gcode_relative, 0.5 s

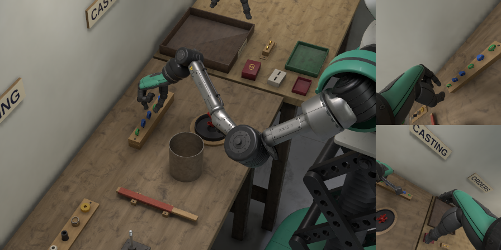R 494 -54 1167, 0 0 -100, 100 0 0, 96, tips 15 -12 123, 21 106 124, 4 106 125, -13 107 122, -28 104 102. L 599 225 942, -5 30 -95, -99 -12 1, 8, tips 15 -30 124, 16 -62 125, 6 -44 73, -10 -40 66, -21 -39 59. Camera -174 1348 2227, 35 -61 -71, -86 -51 2

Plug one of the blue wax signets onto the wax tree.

T2 G91 G1 X28.7 Y-8.8 Z-34.7 A1.6 B0.0 C0.6 S9.8
T2 M100 (thumb) -1.5 14.4 4.5
T2 M100 (index) -2.9 -14.8 4.3
T2 M100 (middle) 0.1 0.1 0.8
T2 M100 (ring) 0.0 0.3 1.9
T2 M100 (little) -0.1 0.0 1.6
